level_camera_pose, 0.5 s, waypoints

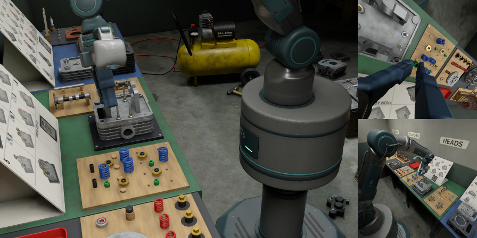R -193 505 945, 15 94 -31, 44 -34 -83, 11. Base. Camera 635, -2 51 86, 100 4 0
R452626486515594469544466417011 B500500500

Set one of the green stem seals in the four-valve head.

R454618515510594468529466411006
